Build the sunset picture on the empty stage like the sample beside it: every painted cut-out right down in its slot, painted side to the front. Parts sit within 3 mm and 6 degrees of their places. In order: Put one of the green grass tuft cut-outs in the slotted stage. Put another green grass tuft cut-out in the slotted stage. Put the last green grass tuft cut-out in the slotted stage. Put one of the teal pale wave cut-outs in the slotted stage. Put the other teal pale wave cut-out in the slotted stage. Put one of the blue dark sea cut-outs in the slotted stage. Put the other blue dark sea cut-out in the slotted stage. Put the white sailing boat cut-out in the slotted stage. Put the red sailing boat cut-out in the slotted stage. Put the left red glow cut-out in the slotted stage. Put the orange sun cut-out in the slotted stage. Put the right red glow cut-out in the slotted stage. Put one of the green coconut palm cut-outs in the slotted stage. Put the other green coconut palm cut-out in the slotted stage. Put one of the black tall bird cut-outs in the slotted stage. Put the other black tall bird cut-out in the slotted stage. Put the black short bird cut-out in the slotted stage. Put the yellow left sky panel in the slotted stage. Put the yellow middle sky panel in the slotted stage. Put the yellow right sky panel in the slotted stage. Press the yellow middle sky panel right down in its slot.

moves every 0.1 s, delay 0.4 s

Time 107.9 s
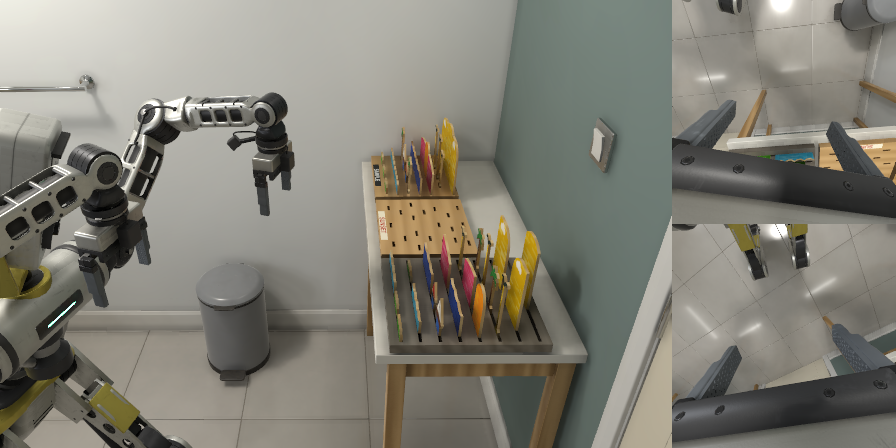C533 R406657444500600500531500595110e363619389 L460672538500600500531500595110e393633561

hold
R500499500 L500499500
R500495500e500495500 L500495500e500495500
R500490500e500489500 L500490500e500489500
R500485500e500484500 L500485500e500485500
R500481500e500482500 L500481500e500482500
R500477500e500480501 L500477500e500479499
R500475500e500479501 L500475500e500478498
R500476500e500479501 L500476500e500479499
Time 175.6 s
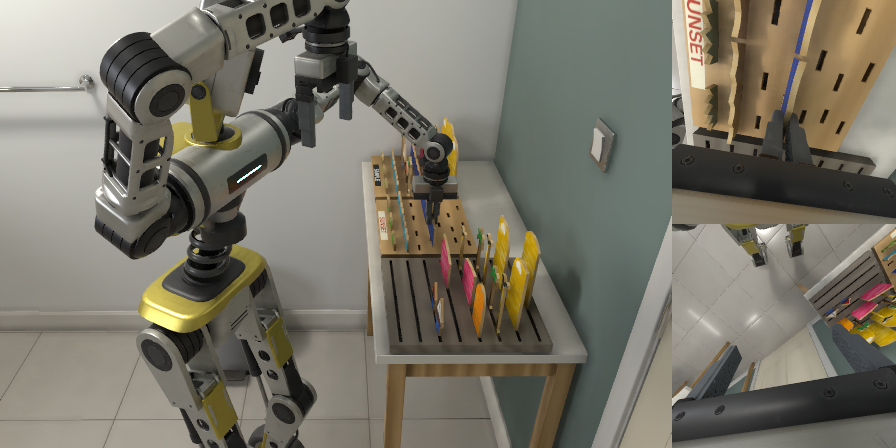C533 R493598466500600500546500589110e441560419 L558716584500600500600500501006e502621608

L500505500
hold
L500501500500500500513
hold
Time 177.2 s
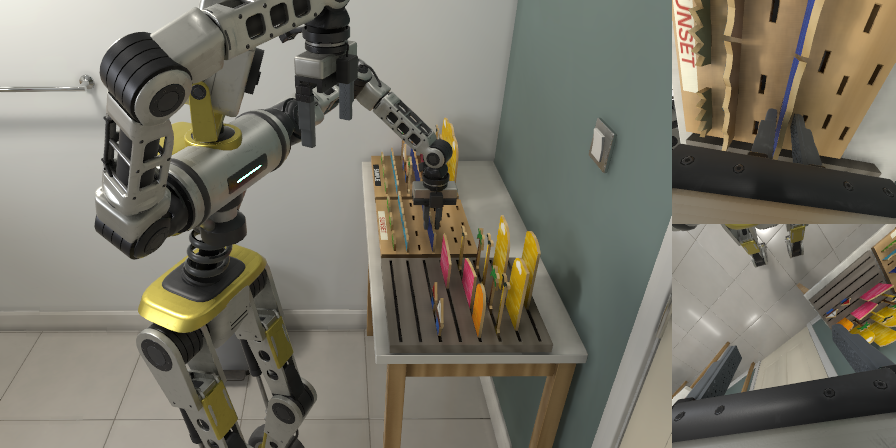C533 R493598466500600500546500589110e441560419 L558720584500600500600500501019e503623607

L500476496
L499471491
L498474477
L497481463
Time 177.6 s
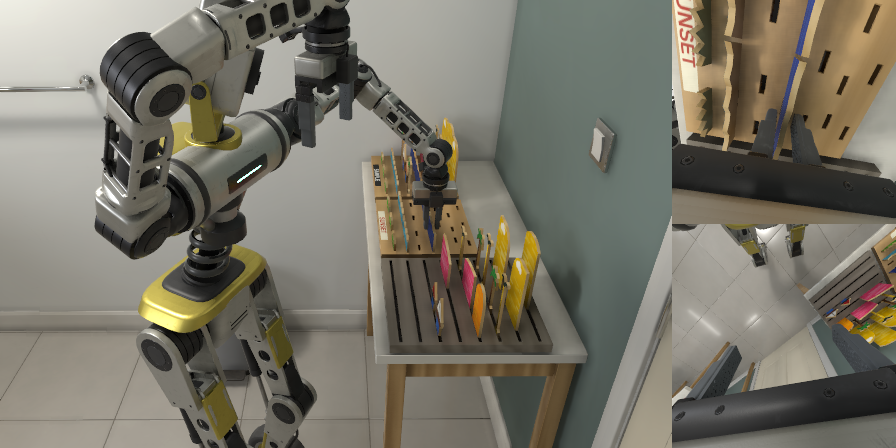C533 R493598466500600500546500589110e441560419 L558719584500600500600500501019e503623607

L496485454
L495486450
L495489448
L495494447
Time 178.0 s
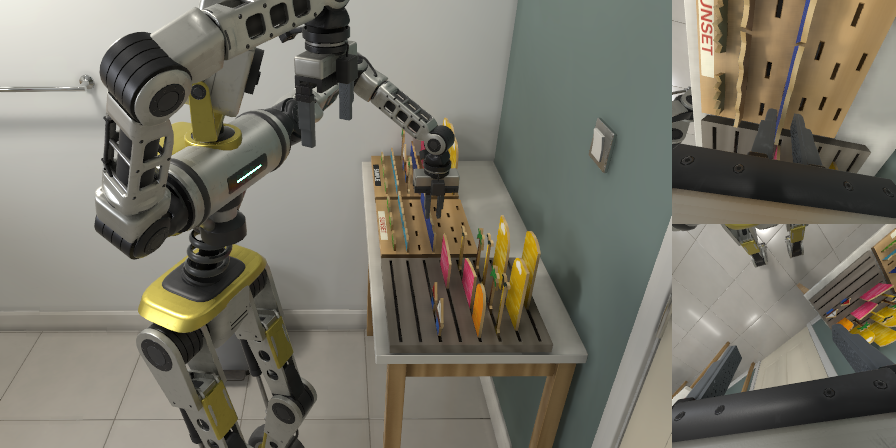C533 R493598466500600500546500589110e441560419 L557708579500600500600500501019e501619608

L495497446e525531481
L495498446
L496498446
L495499447
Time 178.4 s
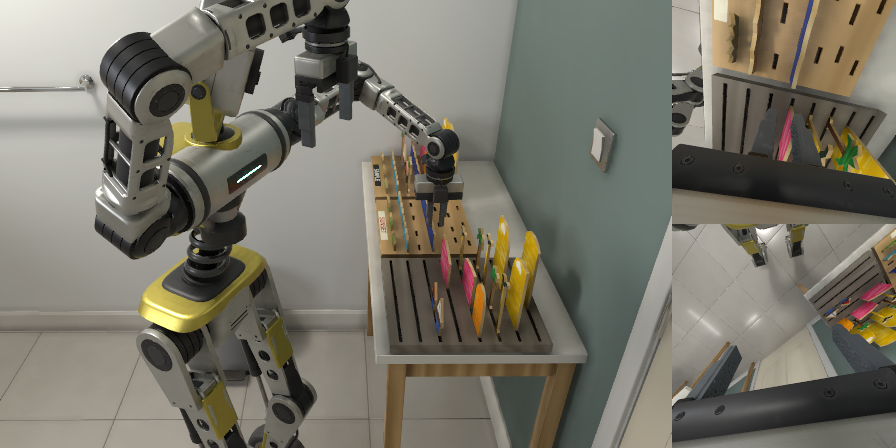C533 R493598466500600500546500589110e441560419 L556702558500600500600500501019e506626606

L495499447
L495499447
L495499447
L495499447
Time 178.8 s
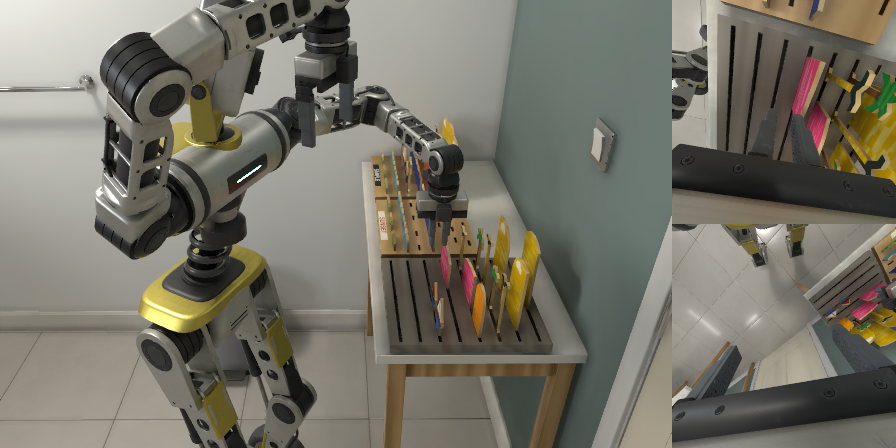C533 R493598466500600500546500589110e441560419 L554701534500600500600500501019e517640596

L495500452
L496502460
L498507474
L499510486
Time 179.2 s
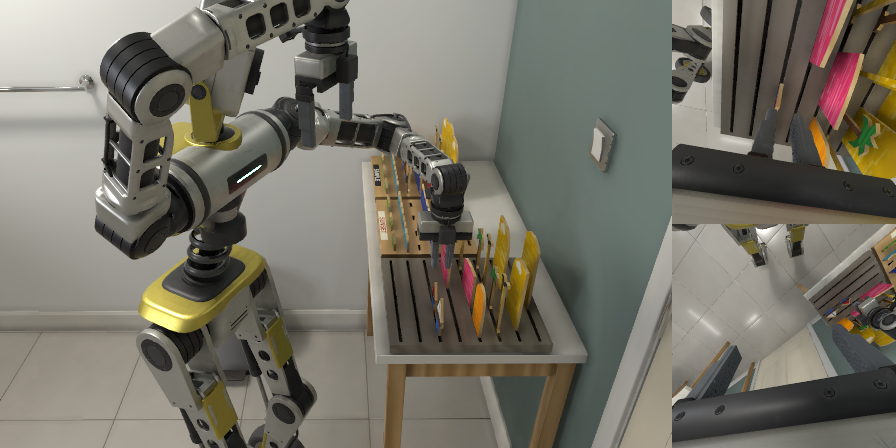C533 R493598466500600500546500589110e441560419 L553700511500600500600500501019e528651579

L499507494
hold
hold
L500500501
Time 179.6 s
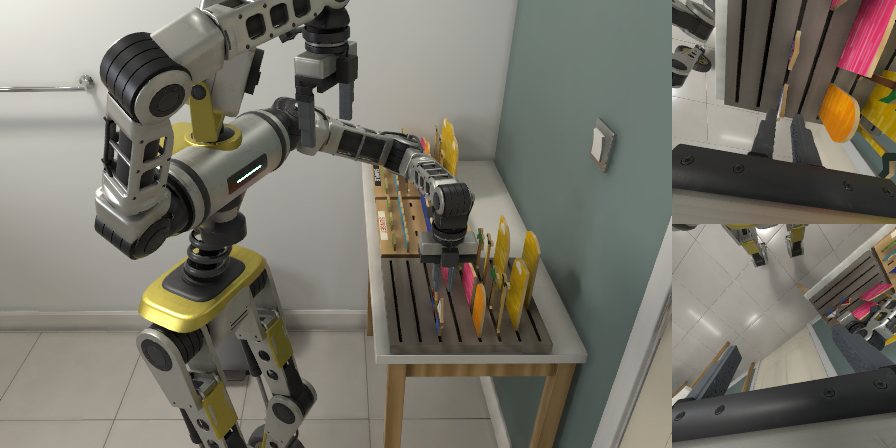C533 R493598466500600500546500589110e441560419 L551701494500600500600500501019e533656563

L500501501
L500506500
L500513500
L500522501e498503501
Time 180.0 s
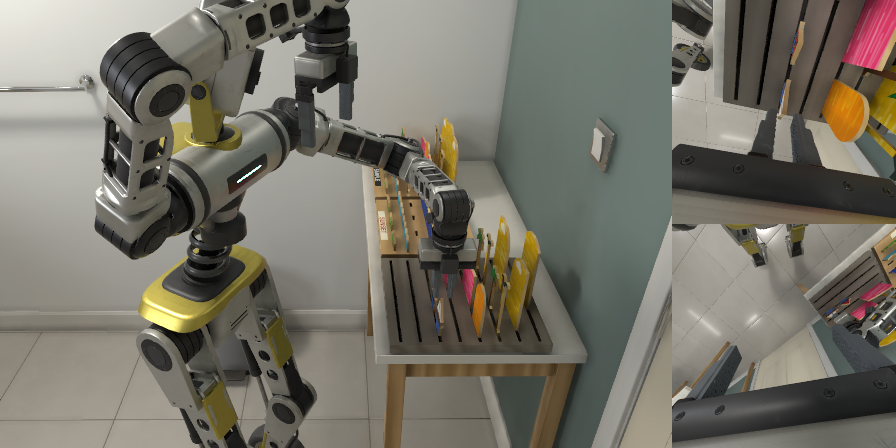C533 R493598466500600500546500589110e441560419 L551703492500600500600500501019e533657562

L500527501e497505501
L501522500
L500514499
L500507500
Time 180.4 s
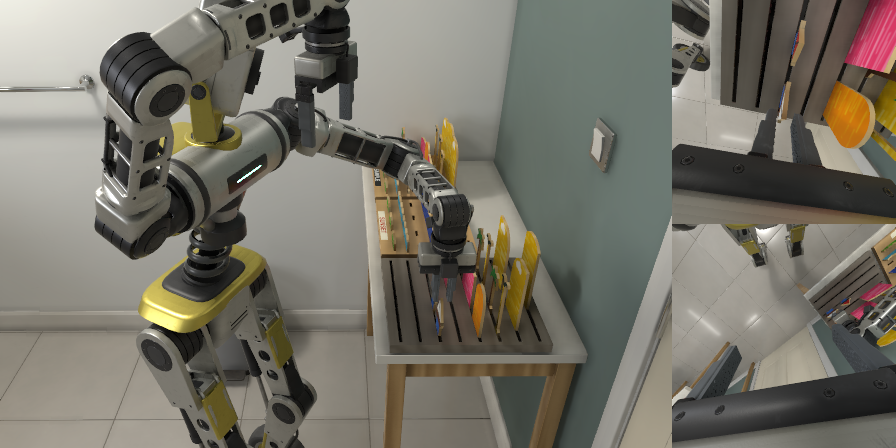C533 R493598466500600500546500589110e441560419 L551707492500600500600500501019e533658562

hold
hold
L500500500500500500481
hold
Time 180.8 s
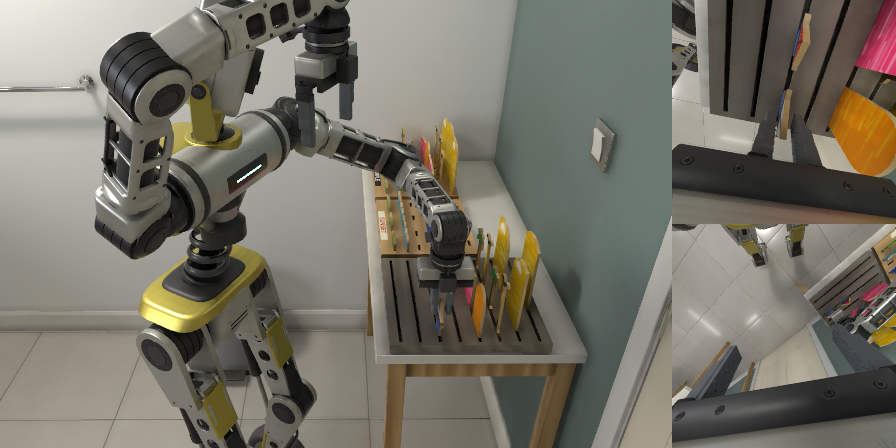C533 R493598466500600500546500589110e441560419 L551715493500600500600500501019e531660562

hold
hold
L500498500
L500493500
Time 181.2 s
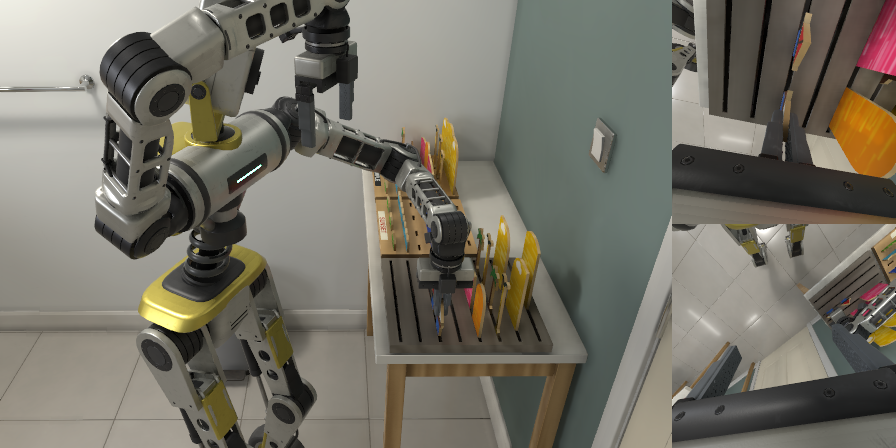C533 R493598466500600500546500589110e441560419 L551715493500600500600500501005e531660562

L500486500
L499478501
L496473502
L486477508
L478484516
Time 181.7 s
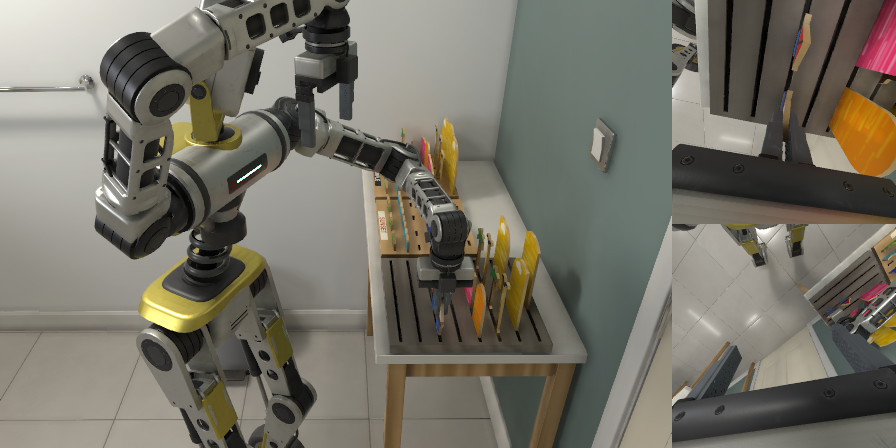C533 R493598466500600500546500589110e441560419 L551714493500600500600500501005e532660562

L481490529
L489493541
L496495551
L500495555
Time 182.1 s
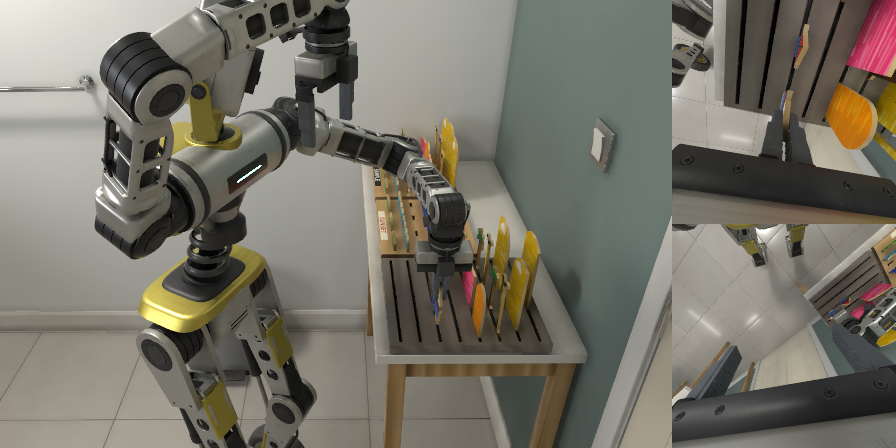C533 R493598466500600500546500589110e441560419 L549704494501600500600499501005e532656564

L501495556
L500494556
L501494556
L501494556
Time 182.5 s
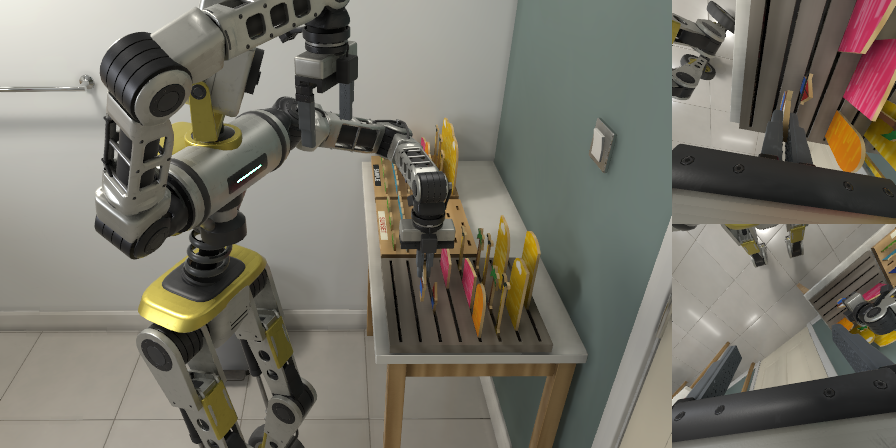C533 R493598466500600500546500589110e441560419 L543701510500600500600500501005e526651581

L501494556
L501495557
L503496557
L504497556e470468508
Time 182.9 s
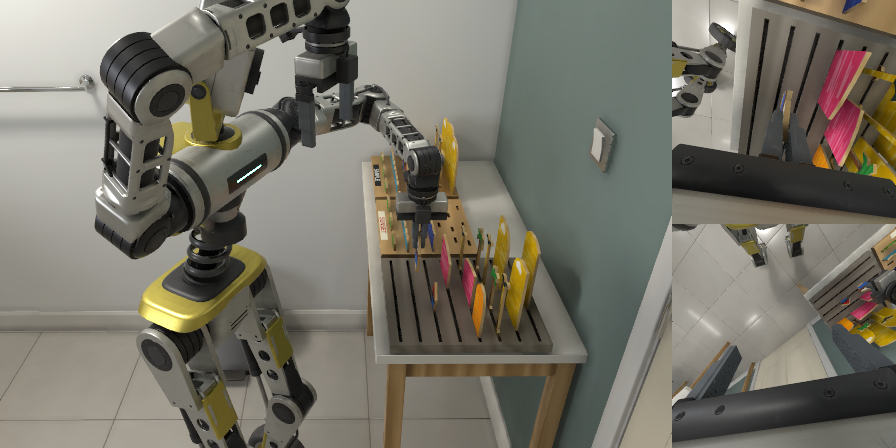C533 R493598466500600500546500589110e441560419 L542698535500600500600500501005e513635600

L506500556e475477505
L508503556e481484503
L509509555
L510514553501500500500
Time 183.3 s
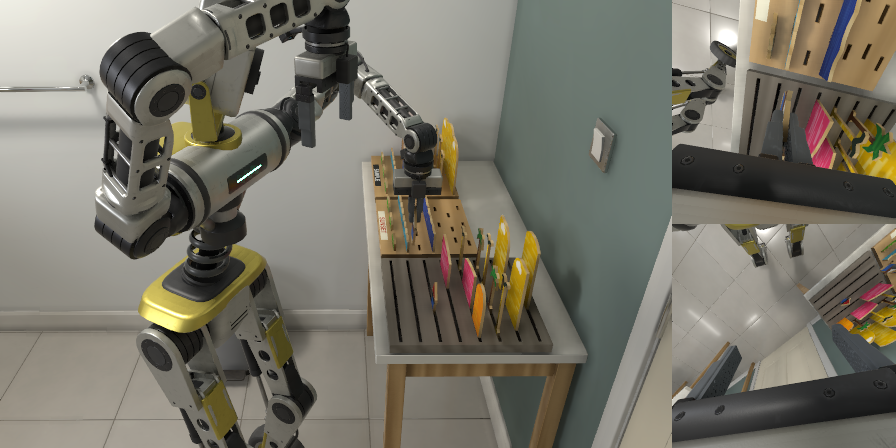C533 R493598466500600500546500589110e441560419 L542696559500600500600500501005e497615609

L509517553
L508517551
L507516542
L506515532
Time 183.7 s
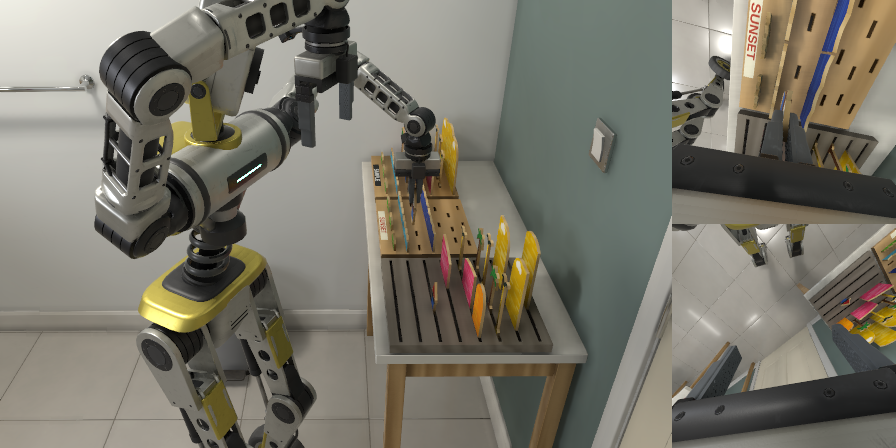C533 R493598466500600500546500589110e441559419 L545698583500600499600500501005e488607611

L504514520
L501512509
L500507503
hold
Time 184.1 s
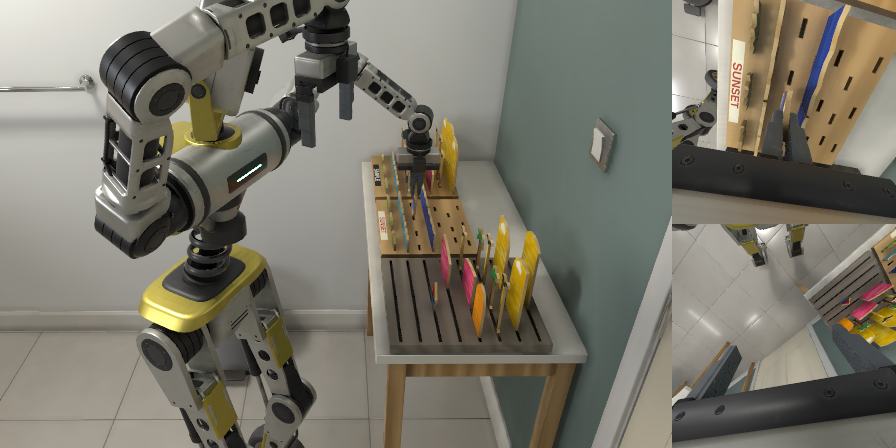C533 R493598466500600500546500589110e441560419 L548705605500600500600500501005e489609611

hold
hold
L500500499
L500502499
